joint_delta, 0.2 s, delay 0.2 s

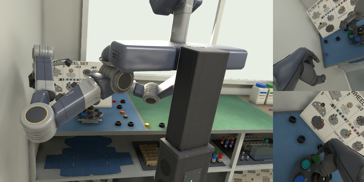R joints -28 59 -47 52 7 -79 60, 545 185 62, 0 0 -100, 100 6 0, 19, tips 15 23 124, 15 70 125, 6 44 64, -10 42 57, -22 41 52. L joints 103 70 -66 115 77 -83 5, 372 421 217, 0 0 -100, -100 0 0, 27, tips 15 -17 125, 15 -76 126, 6 -43 75, -10 -40 66, -21 -39 59. Torso joints 612. Base. Camera -666 556 613, 82 -48 -32, -47 -88 11

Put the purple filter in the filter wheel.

R563499496632521405465506t500495500i500504500m500499509r500498509l500498506 L500500499502499500502498t500498500i500502500m500500500r500500500l500500500 B500500500
